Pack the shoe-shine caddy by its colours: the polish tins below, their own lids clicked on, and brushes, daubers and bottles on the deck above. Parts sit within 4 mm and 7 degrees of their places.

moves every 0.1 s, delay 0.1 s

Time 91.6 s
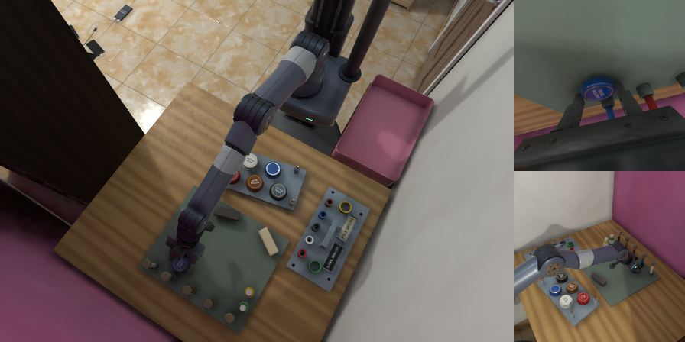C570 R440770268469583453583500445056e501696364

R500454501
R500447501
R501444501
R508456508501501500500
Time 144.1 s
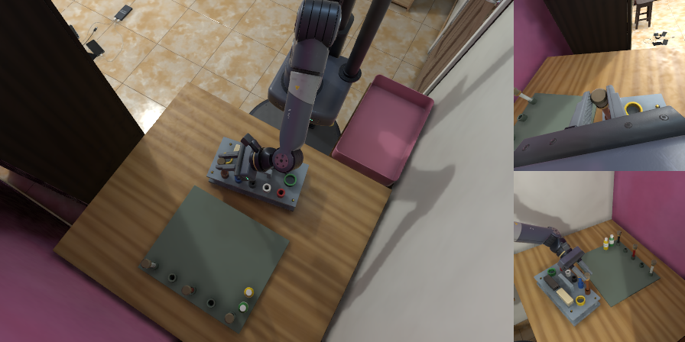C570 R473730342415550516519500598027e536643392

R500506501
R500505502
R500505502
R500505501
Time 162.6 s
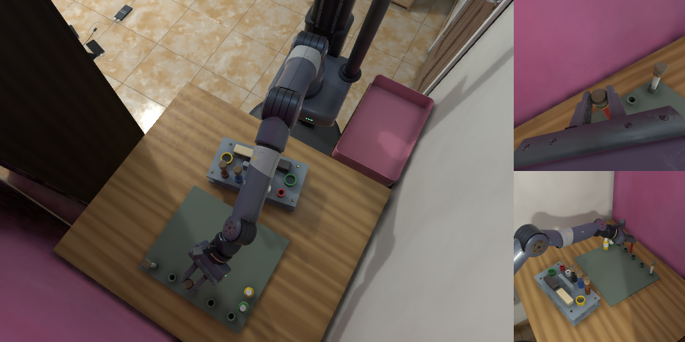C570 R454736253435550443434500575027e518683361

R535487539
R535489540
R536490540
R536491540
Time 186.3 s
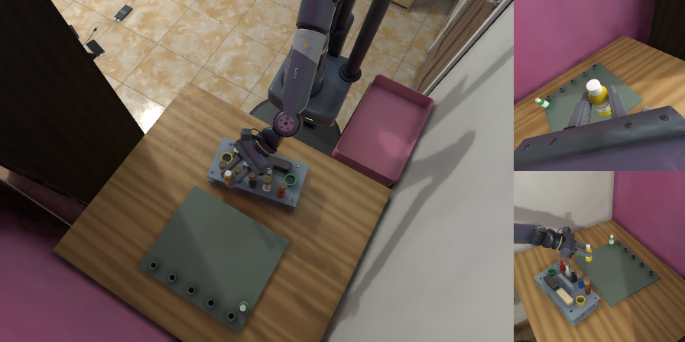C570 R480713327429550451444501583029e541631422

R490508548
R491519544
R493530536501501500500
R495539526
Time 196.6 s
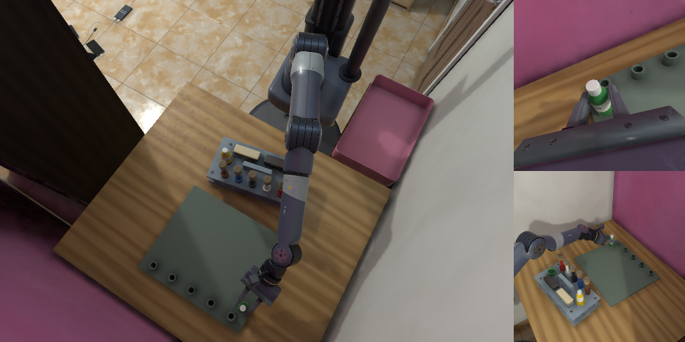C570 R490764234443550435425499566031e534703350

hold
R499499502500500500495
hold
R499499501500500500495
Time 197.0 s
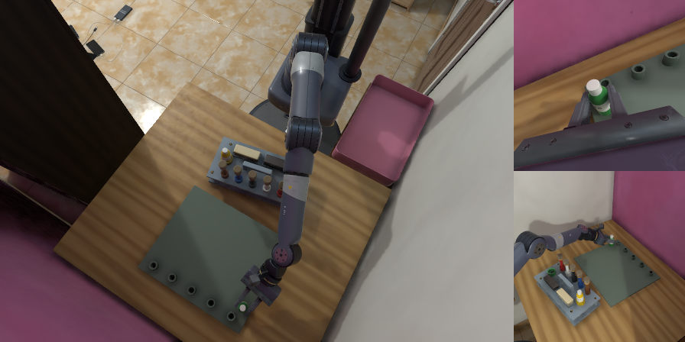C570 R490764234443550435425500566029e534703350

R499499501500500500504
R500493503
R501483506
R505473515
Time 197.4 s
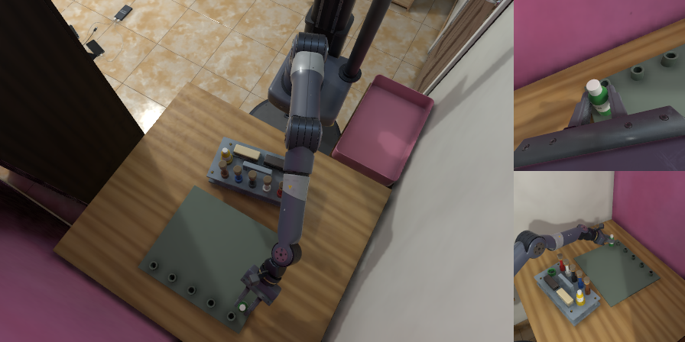C570 R490761235443550435425500566029e535699351

R511468528
R514465538
R515467542
R516470543501500499500
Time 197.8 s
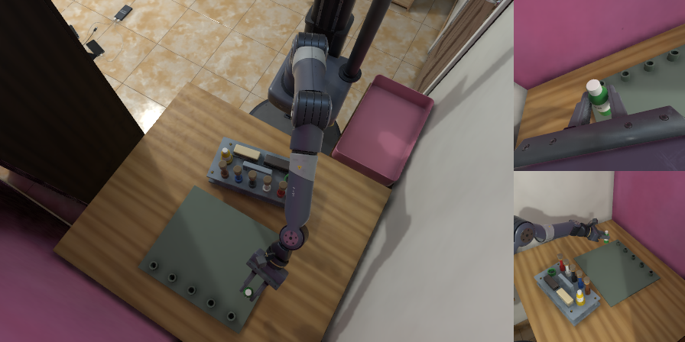C570 R496747250443549434424500566029e538675360

R516471544
R516471545
R516473545
R516474546
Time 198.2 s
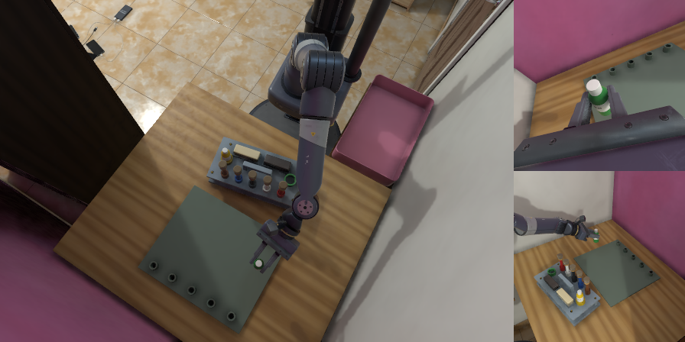C570 R504735269443550434424500565029e542656375

R516474546
R517473546
R517473546
R517474547
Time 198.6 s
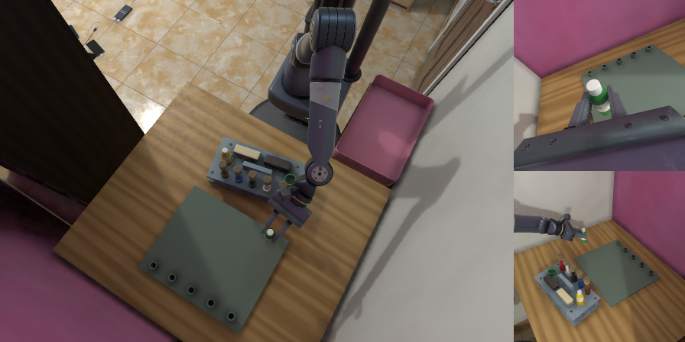C570 R511723289443550434424500565029e546642393

R517475546
R517476547
R517480547
R518488549
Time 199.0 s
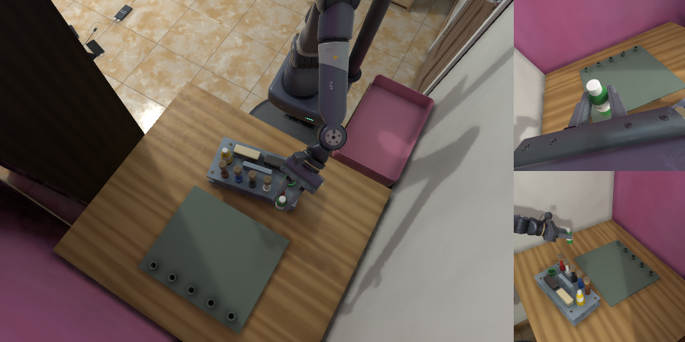C570 R519714309443550434424500565029e548633414

R518500549
R516514545
R513527537
R510538528
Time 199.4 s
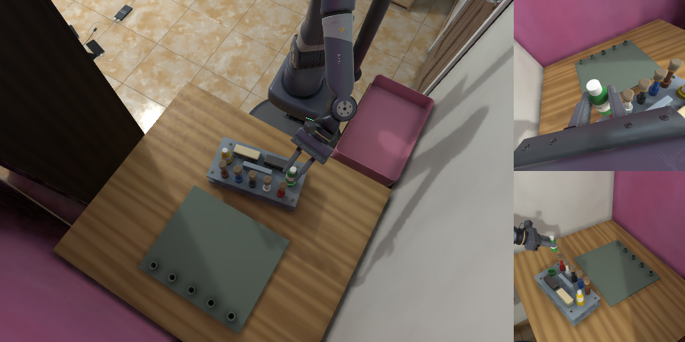C570 R527719329443550434424500565029e549631426

R506546518501501500500
R504545511
R502535507
R501521505
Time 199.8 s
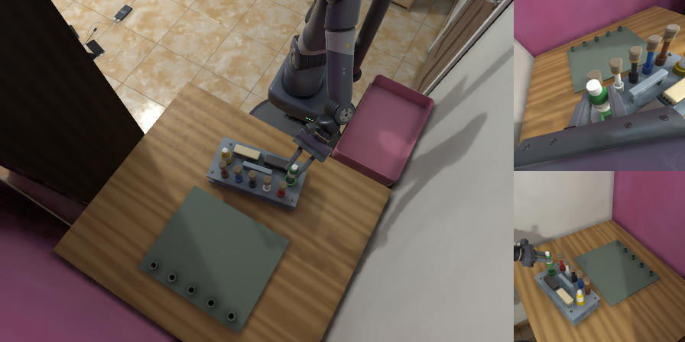C570 R529735334443550435425499566029e552633415

R500509503
hold
hold
R499500500
R499503500
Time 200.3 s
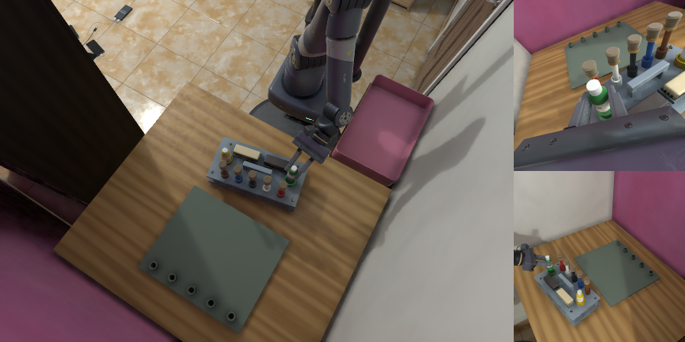C570 R529739335443550435425500566029e554635410

R499505500
R499505500
R500505500
R500505501499500500500
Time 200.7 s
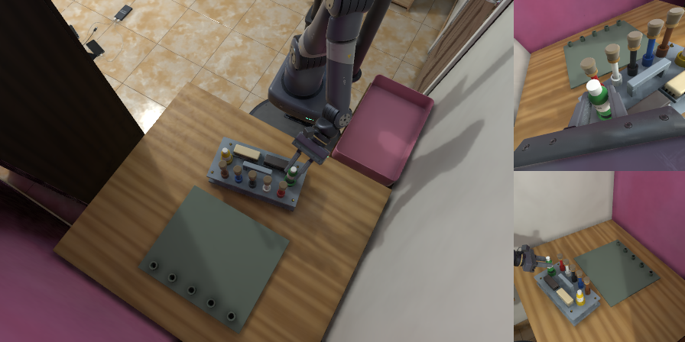C570 R529741334443550435425500566029e554636406

R499505501
R499505500
R499505500
R499505501
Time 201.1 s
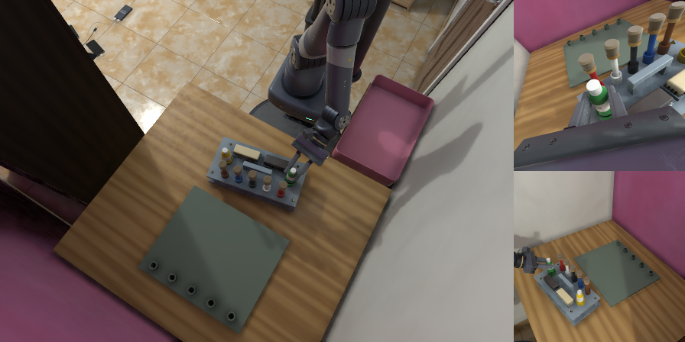C570 R529744334443550435425500566029e555637404

R499506501
R499506501
R500506501
R500505501
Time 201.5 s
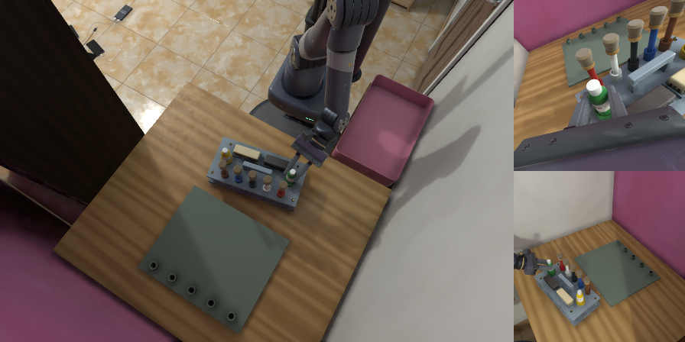C570 R529747334443549434425500566029e556639400

R499505501
R499504501
R499503501
hold
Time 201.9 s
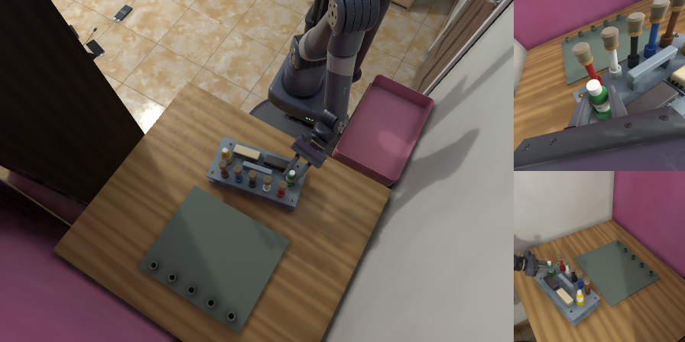C570 R529749334443549434425500566029e556640398

hold
R500499501500500500517
hold
hold
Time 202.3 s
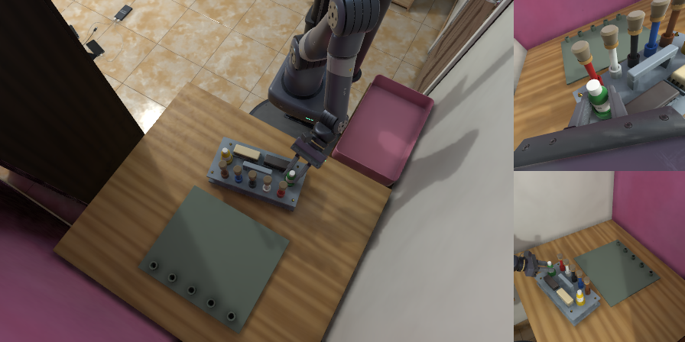C570 R529749334443549434425500566029e556640398

hold
R499498501
R499489500
R500477501
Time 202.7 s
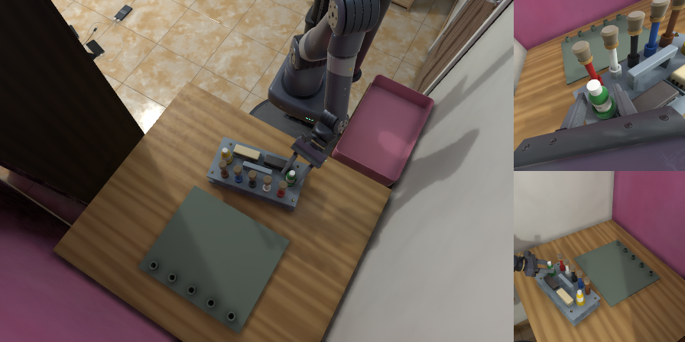C570 R529748334443550434425500566046e556639400

R501463506
R502454513
R505453520
R509460525
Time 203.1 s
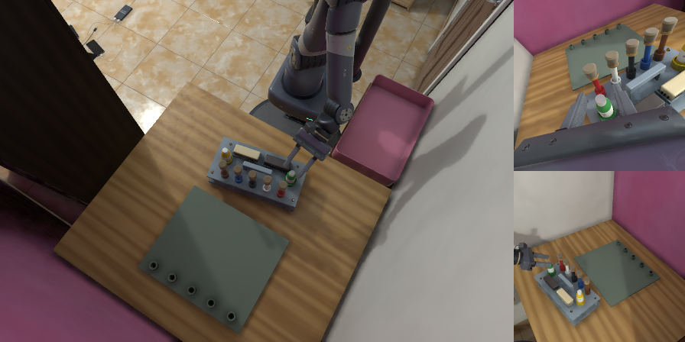C570 R530731338443550435425500566046e551631424

R505478526
R497495524
R495501514
R498500505
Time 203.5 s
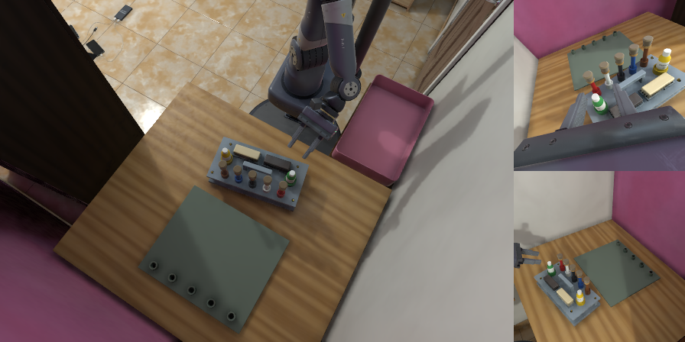C570 R531724348443550435425500566046e547630437

hold
hold
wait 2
R499501500
R499501499
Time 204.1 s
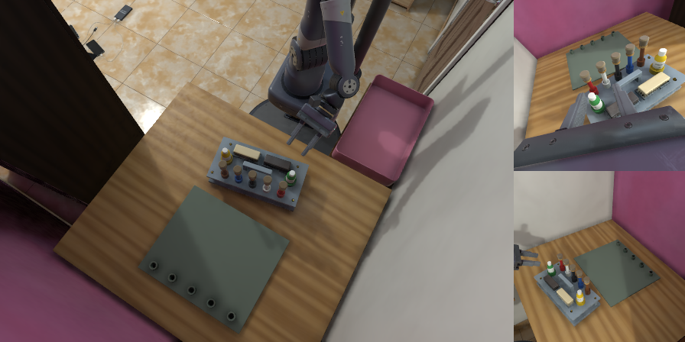C570 R531724349443550435425500566046e547630438

hold
hold
hold
hold
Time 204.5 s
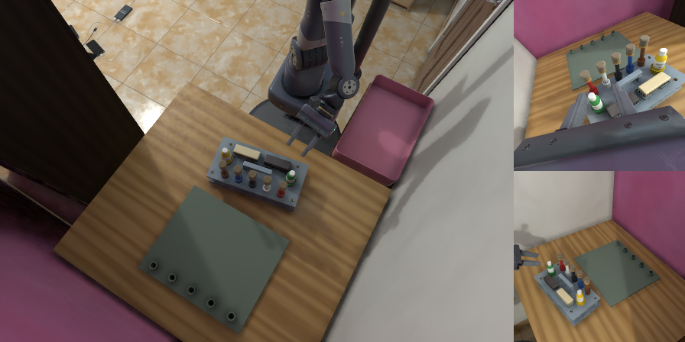C570 R531724349443550435425500566046e547630437

hold
hold
hold
hold
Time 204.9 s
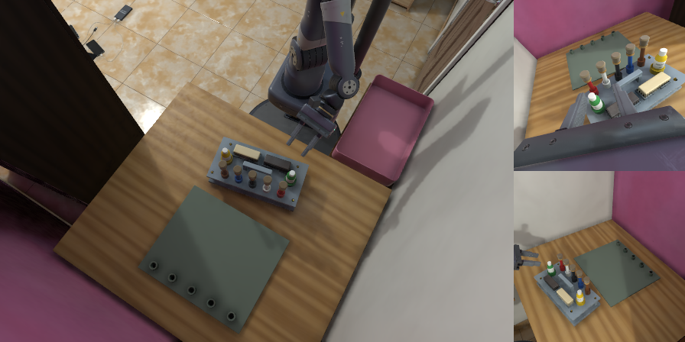C570 R531724349443550435425500566046e547630437

hold
hold
hold
hold
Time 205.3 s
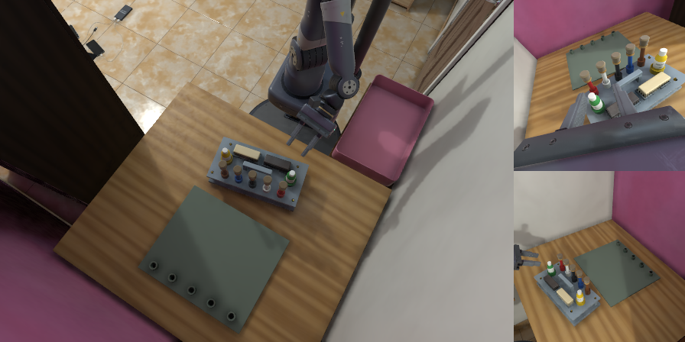C570 R531724349443550435425500566046e547630437

done
